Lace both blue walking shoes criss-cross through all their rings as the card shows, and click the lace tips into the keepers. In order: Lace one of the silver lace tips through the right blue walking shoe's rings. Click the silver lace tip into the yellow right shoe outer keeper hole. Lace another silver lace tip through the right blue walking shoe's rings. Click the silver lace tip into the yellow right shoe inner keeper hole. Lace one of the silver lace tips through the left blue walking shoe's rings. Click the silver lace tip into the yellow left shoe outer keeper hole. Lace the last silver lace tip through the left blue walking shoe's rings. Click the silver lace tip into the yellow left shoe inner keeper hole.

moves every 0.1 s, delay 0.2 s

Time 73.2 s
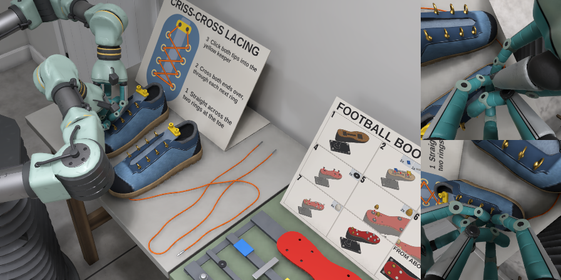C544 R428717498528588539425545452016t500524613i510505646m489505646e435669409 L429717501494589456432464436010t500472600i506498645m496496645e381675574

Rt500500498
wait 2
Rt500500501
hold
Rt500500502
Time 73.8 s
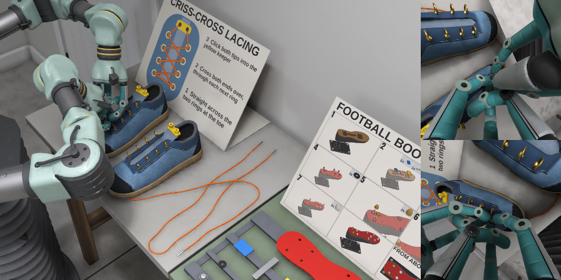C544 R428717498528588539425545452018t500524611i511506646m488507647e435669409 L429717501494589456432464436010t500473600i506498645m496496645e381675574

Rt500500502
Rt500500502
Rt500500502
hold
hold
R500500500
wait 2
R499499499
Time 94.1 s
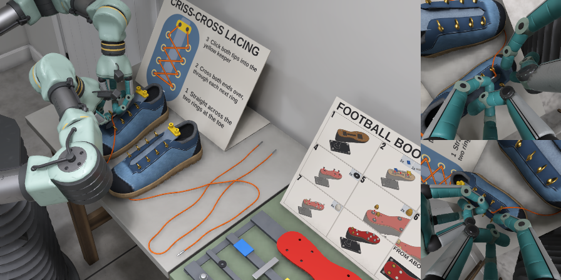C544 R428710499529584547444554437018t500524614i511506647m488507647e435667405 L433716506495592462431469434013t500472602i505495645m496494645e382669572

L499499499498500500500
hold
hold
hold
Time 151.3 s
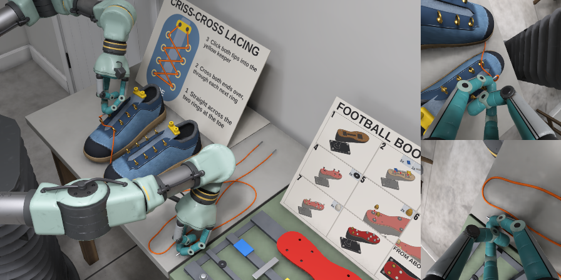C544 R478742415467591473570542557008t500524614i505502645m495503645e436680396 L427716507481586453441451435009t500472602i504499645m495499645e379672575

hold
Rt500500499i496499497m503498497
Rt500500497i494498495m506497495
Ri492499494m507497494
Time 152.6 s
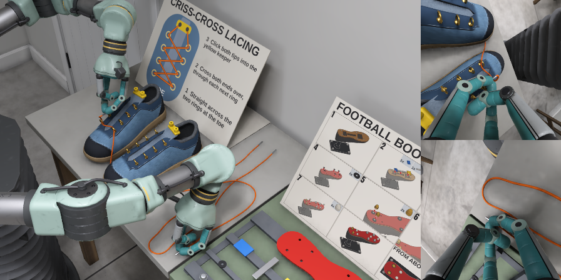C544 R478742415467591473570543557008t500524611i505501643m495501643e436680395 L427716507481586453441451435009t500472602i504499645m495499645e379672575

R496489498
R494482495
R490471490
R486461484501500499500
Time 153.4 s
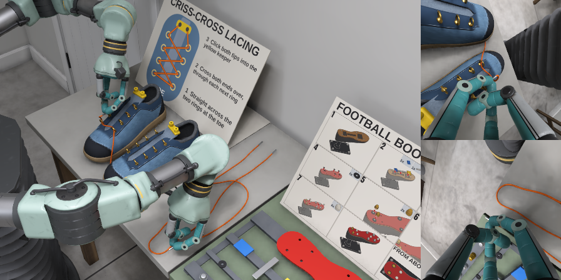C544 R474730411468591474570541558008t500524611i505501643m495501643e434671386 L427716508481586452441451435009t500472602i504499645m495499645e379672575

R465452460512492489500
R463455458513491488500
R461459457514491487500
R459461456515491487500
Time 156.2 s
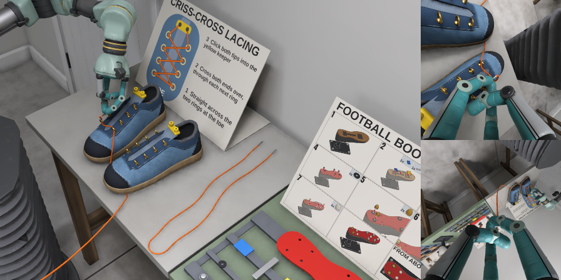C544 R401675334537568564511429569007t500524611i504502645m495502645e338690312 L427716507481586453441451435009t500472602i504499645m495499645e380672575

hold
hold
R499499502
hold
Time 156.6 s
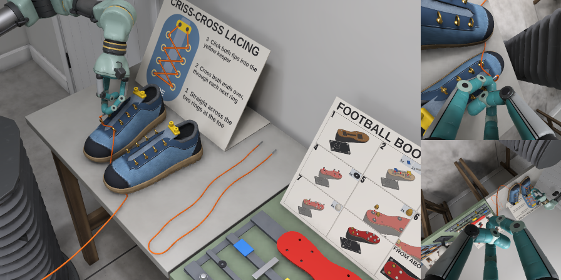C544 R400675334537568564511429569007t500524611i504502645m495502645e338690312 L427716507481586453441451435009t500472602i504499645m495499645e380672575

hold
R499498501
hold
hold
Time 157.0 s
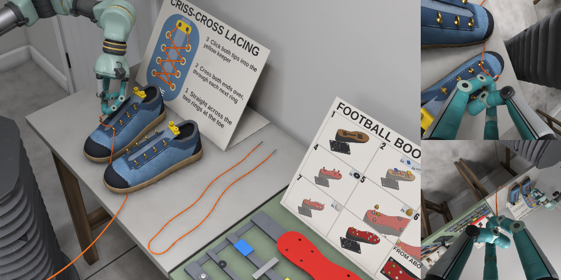C544 R401675335537568564511429569007t500524611i504502645m495502645e338690312 L427716507481586453441451435009t500472602i504499645m495499645e380672575

hold
hold
hold
R497498499
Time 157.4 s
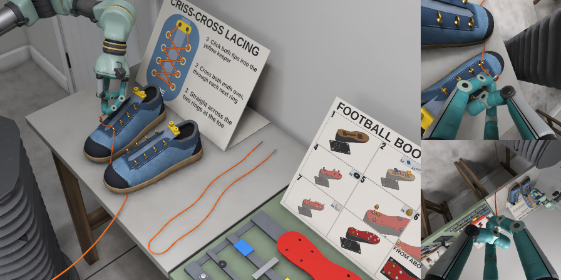C544 R401675335537568564511429569007t500524611i504502645m495502645e338690312 L427716507481586453441451435009t500472602i504499645m495499645e380672575

R495497497501500499500e495496500
R492496494502499497500e489497501
R490494492503498496500e487496501
R488493491504498496500e487495501
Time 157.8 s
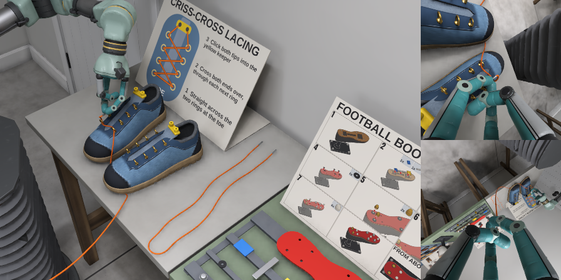C544 R400675334537568564511429569007t500524611i504502645m495502645e337690312 L427716507481586453441451435009t500472602i504499645m495499645e380672575

R488493490504498496500e487494501
R488493490504498496500e486495502
R489494491503499496500e486495502
R490494492503499497500e487494502
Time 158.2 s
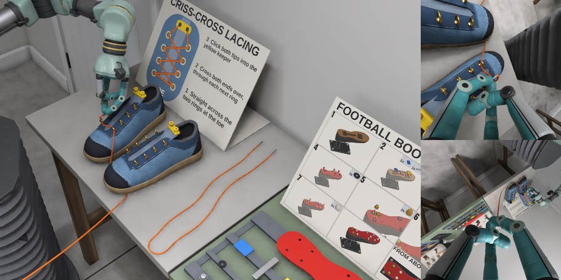C544 R397673331538563567506426566007t500524611i504502645m495502645e333688312 L427717507481586453441451435009t500472602i504499645m495499645e380672575

R492495494e489493502
R493495495e491490501
R494496496e492491501
R494496496e494492502
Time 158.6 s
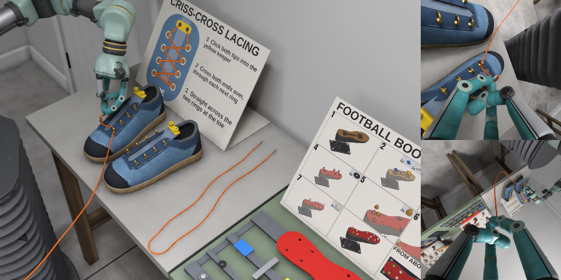C544 R394672328540560570503423564007t500524611i504502645m495502645e328686313 L427717507481586453441451435009t500472602i504499645m495499645e380672575

R494496497e496493501
R495496497e496493501
R496497498e496493501
Re497496501
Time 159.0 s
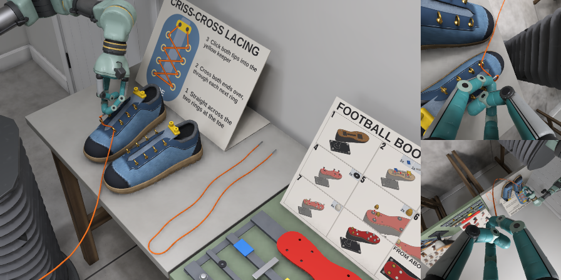C544 R393671327539559570503423564007t500524611i504502645m495502645e326683313 L427716507481586453441451435009t500472602i504499645m495499645e380672575

hold
hold
hold
hold
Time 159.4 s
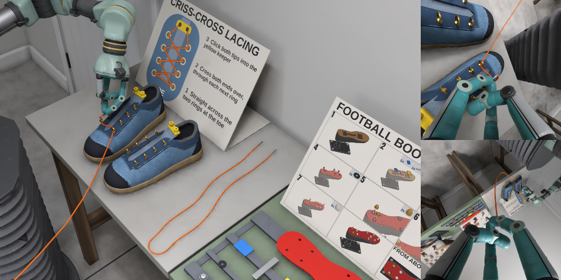C544 R392670326540559570503423564007t500524611i504502645m495502645e324681314 L427716507481586453441451435009t500472602i504499645m495499645e380672575

hold
hold
hold
hold
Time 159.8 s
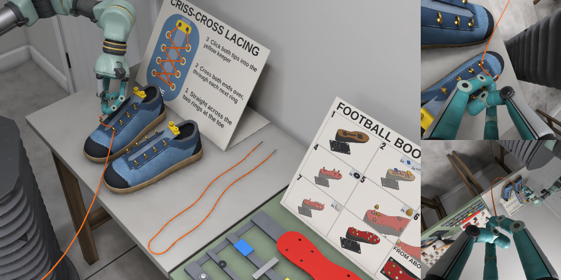C544 R392670326540559570503423564007t500524611i504502645m495502645e324681314 L427716507481586453441452435009t500472602i504499645m495499645e380672575

hold
hold
hold
hold
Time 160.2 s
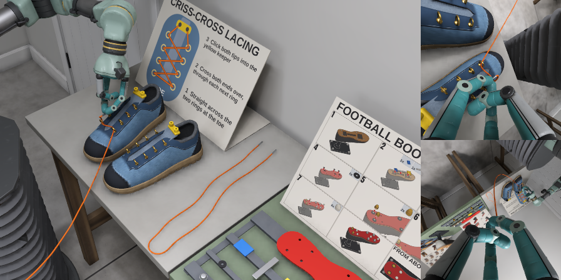C544 R392670326540559570503423564007t500524611i504502645m495502645e324681314 L427716507481586453441451435009t500472602i504499645m495499645e380672575

hold
hold
hold
hold
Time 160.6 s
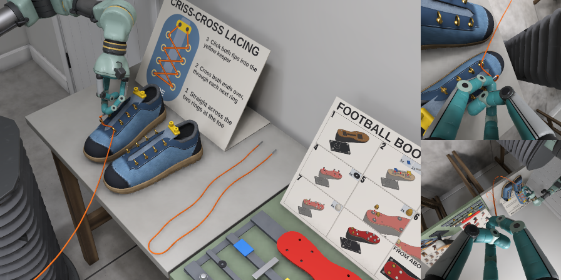C544 R392670326540559570503423564007t500524611i504502645m495502645e324681314 L427716507481586453441451435009t500472602i504499645m495499645e380672575

hold
hold
hold
hold
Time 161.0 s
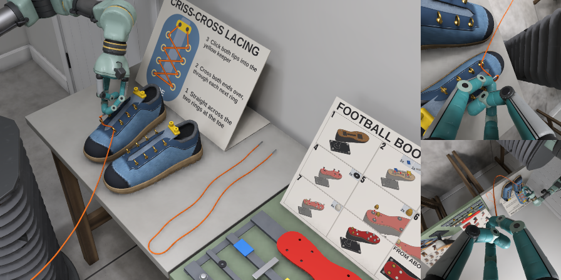C544 R392670326540559570503423564007t500524611i504502645m495502645e324681314 L427716507481586453441451435009t500472602i504499645m495499645e380672575

hold
hold
hold
hold
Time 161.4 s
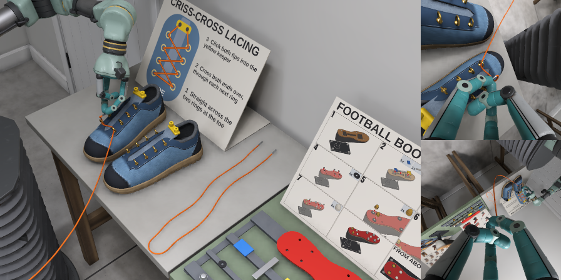C544 R392670326540559570503423564007t500524611i504502645m495502645e324681314 L427716507481586453441451435009t500472602i504499645m495499645e380672575

hold
hold
hold
hold
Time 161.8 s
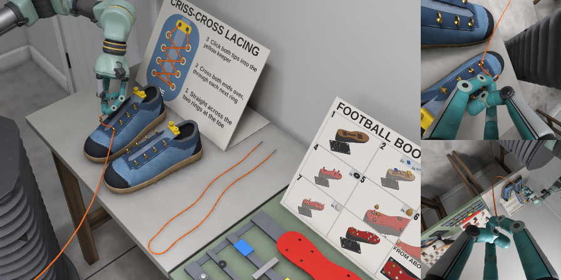C544 R392670326540559570503423564007t500524611i504502645m495502645e324681314 L427716507481586453441451435009t500472602i504499645m495499645e380672575

hold
hold
hold
hold
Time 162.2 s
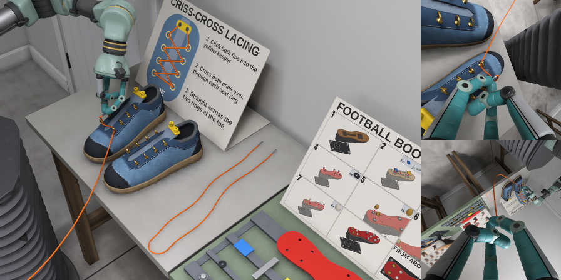C544 R392670326540559570503423564007t500524611i504502645m495502645e324681314 L427716507481586453441451435009t500472602i504499645m495499645e380672575

hold
hold
hold
hold
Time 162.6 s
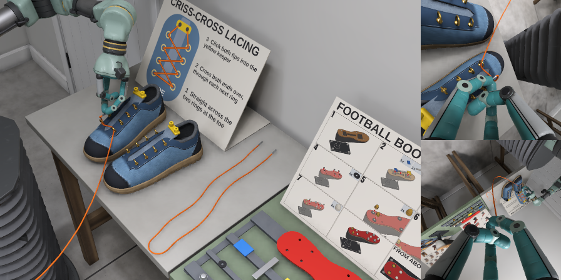C544 R392670326540559570503423564007t500524611i504502645m495502645e324681314 L427716507481586453441451435009t500472602i504499645m495499645e380672575

hold
hold
hold
hold
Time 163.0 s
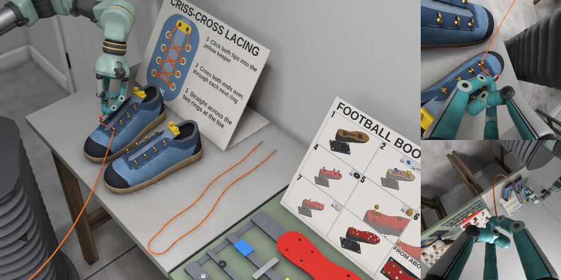C544 R392670326540559570503423564007t500524611i504502645m495502645e324681314 L427716507481586453441451435009t500472602i504499645m495499645e380672575

hold
hold
hold
hold
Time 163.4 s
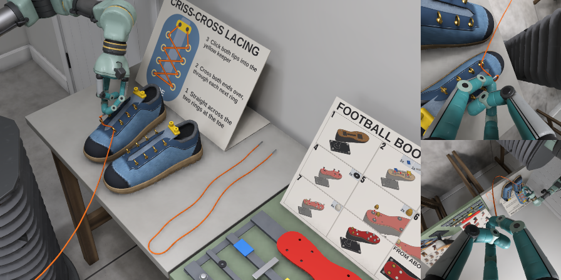C544 R392670326540559570503423564007t500524611i504502645m495502645e324681314 L427716507481586453441451435009t500472602i504499645m495499645e380672575

hold
hold
hold
hold
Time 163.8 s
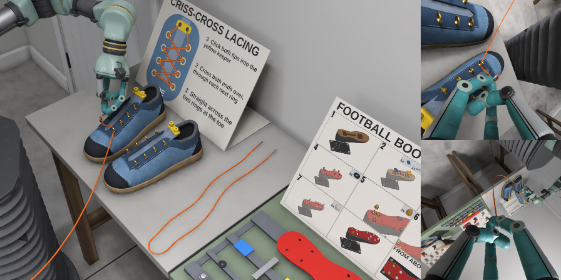C544 R392670326540559570503423564007t500524611i504502645m495502645e324681314 L427716507481586453441451435009t500472602i504499645m495499645e380672575

hold
hold
hold
hold
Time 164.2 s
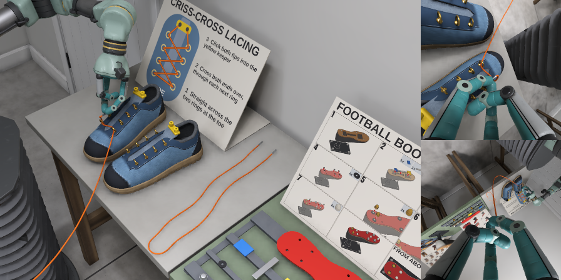C544 R392670326540559570503423564007t500524611i504502645m495502645e324681314 L427716507481586453441451435009t500472602i504499645m495499645e380672575

R498496500500500499500
R498492500501500498500
R498485499501500497500
R499479499502500495500
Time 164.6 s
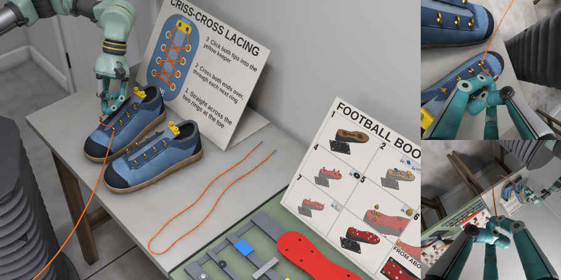C544 R392670326540559570503423564007t500524611i504502645m495502645e324681314 L427716507481586453441451435009t500472602i504499645m495499645e380672575

R499472498503500494500
R499468498504500492500
R500465498504500492500
R501464498504500491500
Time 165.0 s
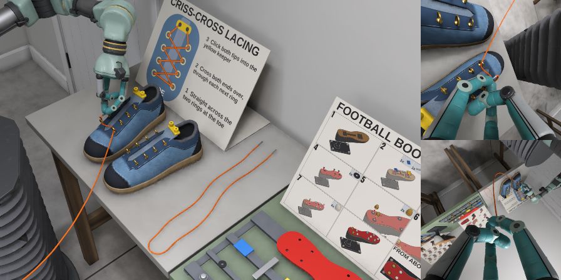C544 R392664326542556571499422562007t500524611i504502645m495502645e325679314 L427716507481586453441451435009t500472602i504499645m495499645e380672575

R503465499504500492500
R506465500504501491500e520492497
R510464502503502491500e524493497
R514462504502503490500
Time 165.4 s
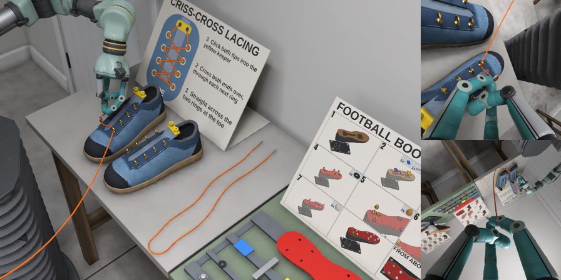C544 R393653325547549573491420559007t500524611i504502645m495502645e329675313 L427716507481586453441452435009t500472602i504499645m495499645e380672575

R519460507500504489500
R524458509499506488500
R531458512498507488500
R536459514498507487500
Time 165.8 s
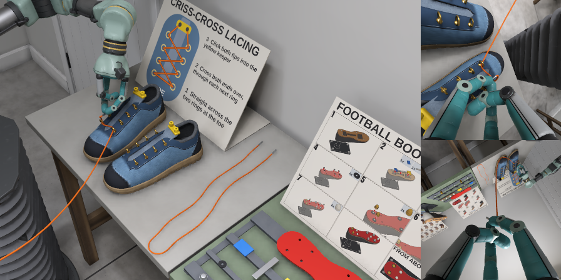C544 R397642325553543573485419557007t500524611i504502645m495502645e337672313 L427716507481586453441451435009t500472602i504499645m495499645e380672575

R540462516497507487500
R542464517496508487500
R544466517495508486500
R546468518494509485500
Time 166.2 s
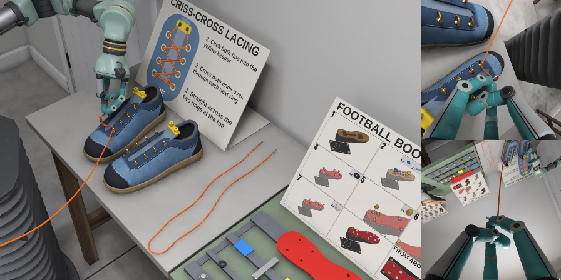C544 R410628329565536567478424562007t500524611i504502645m495502645e346667313 L427717507481586453441451435009t500472602i504499645m495499645e380672575

R547470519492509485500
R548471520491509485500
R548472522489509485500
R547473524489508485500
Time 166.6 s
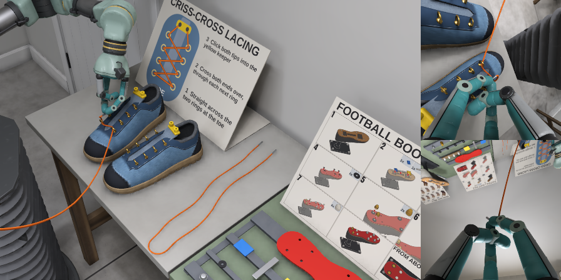C544 R425617334576530558474433569007t500524611i504502645m495502645e352661314 L427716507481586453441452435009t500472602i504499645m495499645e380672575

R546474527489508486500
R544473529490507487500
R542472532490506489500
R540471535491504490500
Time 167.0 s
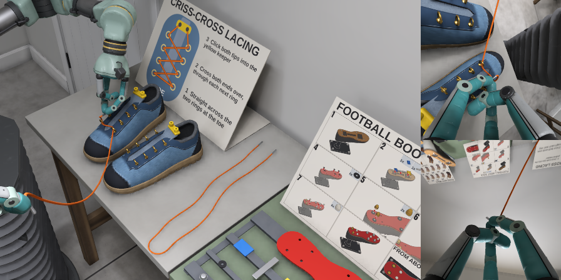C544 R442608341585525547471446579007t500524611i504502645m495502645e355653317 L427716507481586453441452435009t500472602i504499645m495499645e380672575

R535470538491503492500
R531469541492502493500e518464524
R524467544493501494500
R518467546494499495500
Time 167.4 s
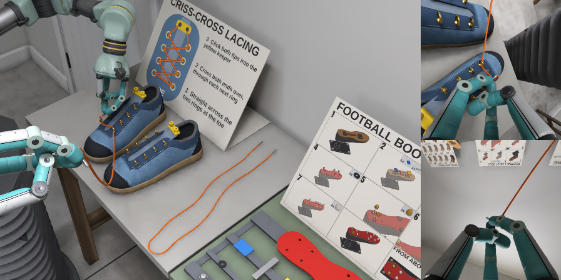C544 R456599351589520540471459586007t500524611i504502645m495502645e359641323 L427716507481586453441452435009t500472602i504499645m495499645e380672575

R510466548495496495500
R503467549496494496500
R497468550497493497500
R492470551497493498500
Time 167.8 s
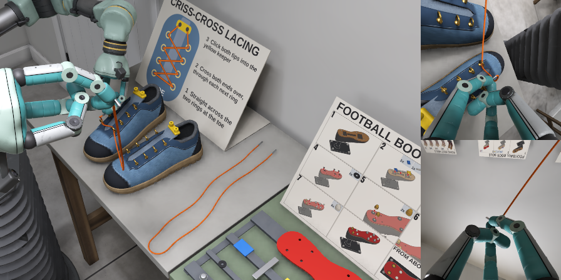C544 R464589366590518539468467589007t500524611i504502645m495502645e363629332 L427716507481586453441452435009t500472602i504499645m495499645e380672575

R488473553497492498500
R485477554497492498500
R483483554497491498500
R482488555498491499500e506488516
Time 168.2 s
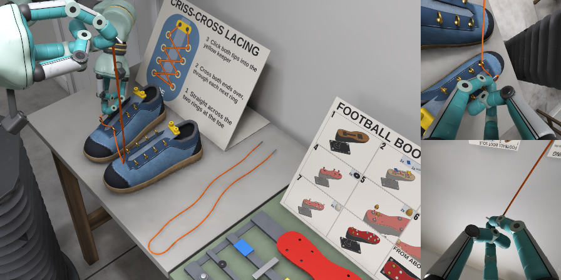C544 R463580381588518544462471588007t500524611i504502645m495502645e366620340 L427716507481586453441452435009t500472602i504499645m495499645e380672575

R483495555498490499500
R483500555499488500500
R484507554499488500500
R485511553499488501500
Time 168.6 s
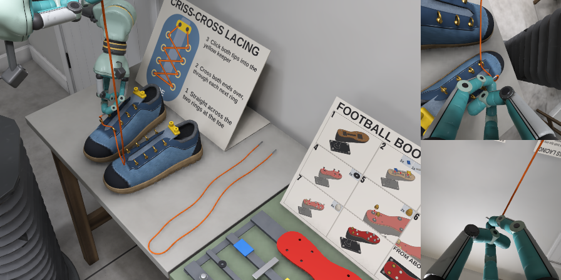C544 R458575401583518553452475584007t500524611i504502645m495502645e367615346 L427716507481586453441452435009t500472602i504499645m495499645e380672575

R486515550499488501500
R488516546499489501500
R490517540500490500500
R491517535500491500500
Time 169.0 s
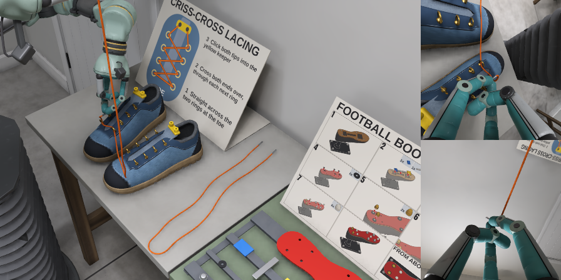C544 R453578419575519564441475577007t500524611i504502645m495502645e369614348 L427716507481586453441451435009t500472602i504499645m495499645e380672575

R492517532500492500500e513503502
R492516530500493501500e514503504
R493515528499494501500
R494513524499494500500
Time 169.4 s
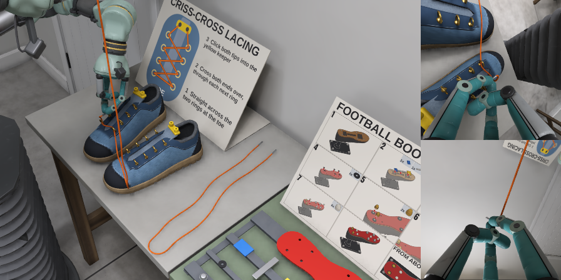C544 R450584431568520570434475571007t500524611i504502645m495502645e371615349 L427716507481586453441451435009t500472602i504499645m495499645e380672575

R495509519500495500500
R496506513
R497503506500498500500
hold
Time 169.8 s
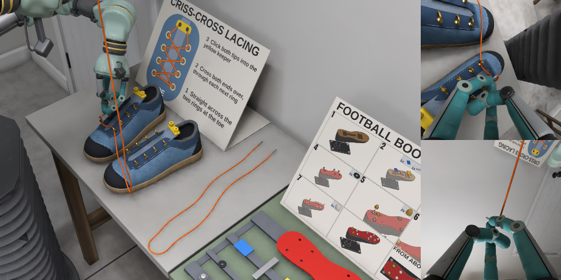C544 R449589441562521575429475566007t500524611i504502645m495502645e374615350 L427716507481586453441451435009t500472602i504499645m495499645e380672575

hold
hold
hold
hold
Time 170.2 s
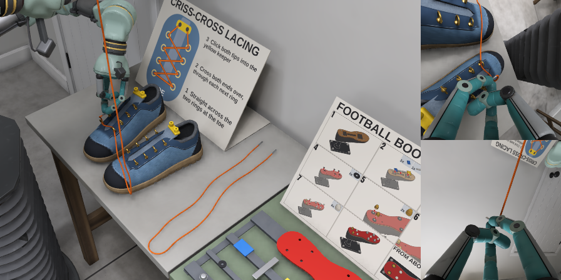C544 R448590442561521576428475565007t500524611i504502645m495502645e375615350 L427716507481586453441451435009t500472602i504499645m495499645e380672575

hold
hold
hold
hold
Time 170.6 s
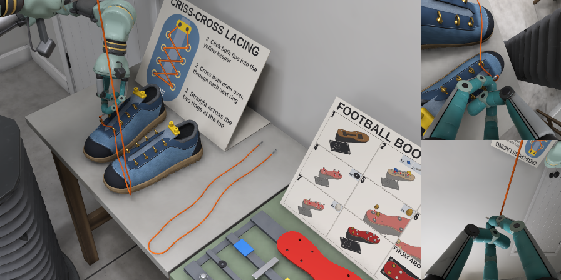C544 R448590442561521576428475565007t500524611i504502645m495502645e375615350 L427716507481586453441451435009t500472602i504499645m495499645e380672575

hold
hold
hold
hold
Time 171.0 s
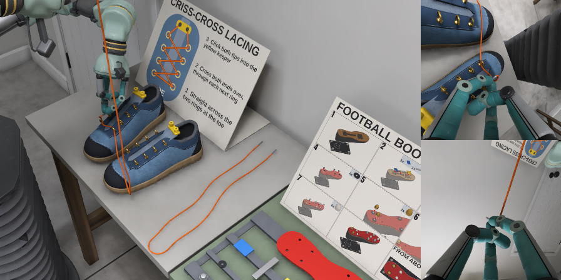C544 R448590442561521576428475565007t500524611i504502645m495502645e375615350 L427716507481586453441451435009t500472602i504499645m495499645e380672575

hold
hold
R500503500499500499500
R504508501498500498500
